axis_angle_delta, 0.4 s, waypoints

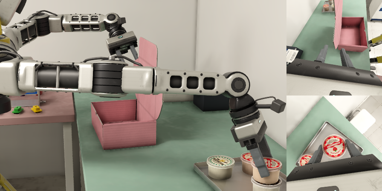R 633 -538 79, 31 -28 -91, -66 -75 1, 70. L 526 197 203, 12 -78 -62, -96 7 -27, 41. Base. Camera 31 -1383 519, 31 91 -26, 95 -33 0

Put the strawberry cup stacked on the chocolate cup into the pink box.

right position: -9.8 11.8 3.3; rotation: 0.02 0.00 1.00 8.2; gripper: 6.7
left position: -0.1 0.0 0.0; rotation: -0.33 0.19 0.92 0.2
base: 0.0 0.0 0.0
